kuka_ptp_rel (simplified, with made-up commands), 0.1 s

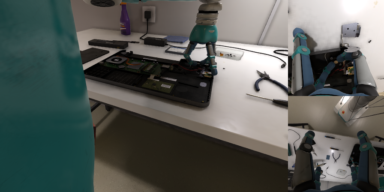R joints 118 27 -74 78 115 -97 -12, 418 22 316, 0 0 -100, 0 100 0, 126, tips 0 -73 123, 72 0 123, 0 72 123, -72 0 123. L joints 51 58 -45 79 -103 89 6, 518 393 12, -3 -7 -100, 95 -32 0, 11, tips 0 12 111, 91 0 113, 0 -13 112, -91 0 113. Torso joints 364. Camera 122 76 212, 41 71 -57, 87 -50 0

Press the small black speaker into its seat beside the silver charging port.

L: PTP_REL {A1 -0.09, A2 0.00, A3 -0.02, A4 0.04, A5 -0.05, A6 -0.09, A7 0.03}
L: GRIP(0.0)
